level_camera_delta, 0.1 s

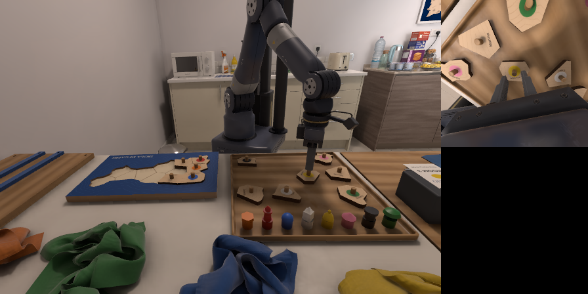R 251 312 569, 0 100 0, -40 0 -92, 30. Base. Camera 1170, -2 40 92, 100 4 0

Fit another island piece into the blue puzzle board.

R500507500
